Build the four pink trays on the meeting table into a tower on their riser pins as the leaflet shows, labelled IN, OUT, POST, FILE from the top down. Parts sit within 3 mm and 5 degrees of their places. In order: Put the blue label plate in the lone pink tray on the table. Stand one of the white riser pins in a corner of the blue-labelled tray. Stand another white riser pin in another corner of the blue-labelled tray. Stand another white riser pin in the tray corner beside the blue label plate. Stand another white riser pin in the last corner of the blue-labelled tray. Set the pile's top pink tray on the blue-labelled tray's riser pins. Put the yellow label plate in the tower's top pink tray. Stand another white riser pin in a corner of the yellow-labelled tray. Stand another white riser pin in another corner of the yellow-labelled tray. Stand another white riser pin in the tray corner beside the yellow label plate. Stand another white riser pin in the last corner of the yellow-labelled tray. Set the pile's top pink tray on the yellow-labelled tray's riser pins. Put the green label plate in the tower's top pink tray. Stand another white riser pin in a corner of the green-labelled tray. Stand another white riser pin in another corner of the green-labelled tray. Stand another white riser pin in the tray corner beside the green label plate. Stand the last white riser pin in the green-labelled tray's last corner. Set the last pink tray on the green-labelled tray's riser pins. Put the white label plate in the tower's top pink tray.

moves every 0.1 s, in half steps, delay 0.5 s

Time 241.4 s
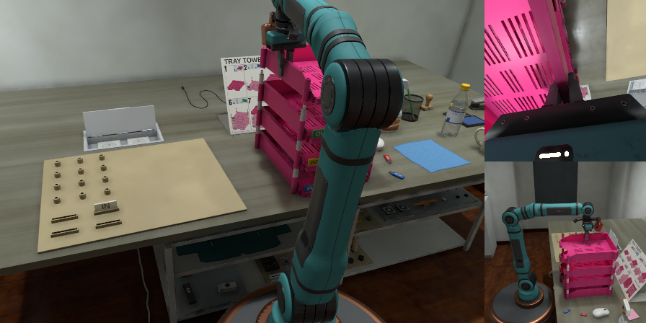C531 R538601547505600501406505465014

R502502497
R502502497
R499500497502500497500
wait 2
R501496498
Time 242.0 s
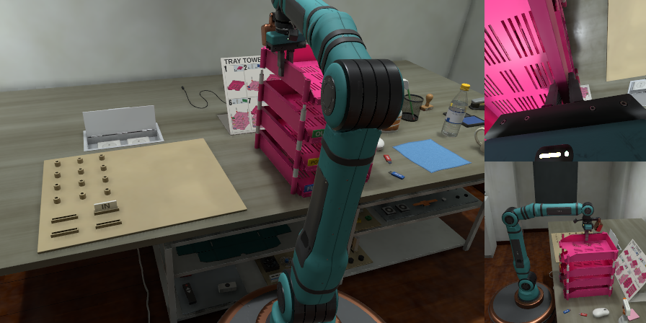C531 R538601547506600502407506465014

hold
hold
R501498498
R499502497
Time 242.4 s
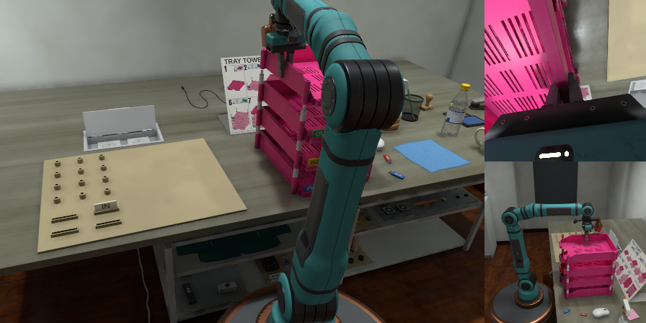C531 R538602547506600502407506465014

R499508497
R500512496
R502514497
R502514497
R501512498
R501510498
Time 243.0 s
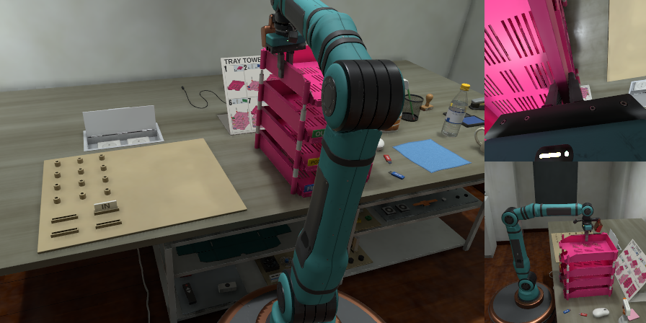C531 R538603547506600502407507465014

R501508498
hold
hold
R499498497
